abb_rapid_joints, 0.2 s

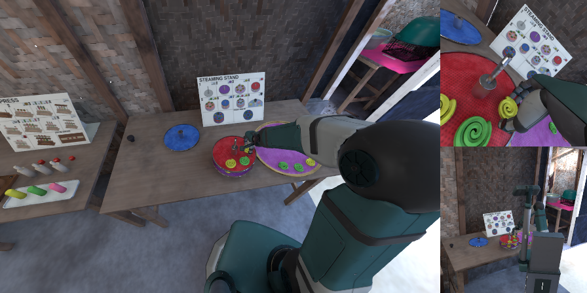R joints -30 14 126 3 0, 475 257 110, 0 0 -100, 86 51 0, 48, tips 15 13 125, 21 77 125, 4 75 125. Torso joints 565. Base. Head 24 53. Camera 8 204 708, 55 25 -80, 41 -91 0
MoveAbsJ [-30.1,14.1,126.2,2.8,-0.4], vmax, fine, tool0;
g_MoveTo 48.1;
Set_thumb [15.3,12.9,124.5];
Set_index [21.4,76.9,125.3];
Set_middle [3.7,75.1,125.2];
Set_torso [564.7];
Set_base [0.0,0.0,0.0];
Set_head [24.2,52.8];

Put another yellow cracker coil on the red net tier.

MoveAbsJ [-30.3,15.0,126.4,1.7,0.0], vmax, fine, tool0;
g_MoveTo 33.2;
Set_thumb [16.1,24.7,123.5];
Set_index [21.1,69.3,124.3];
Set_middle [3.8,71.0,124.2];
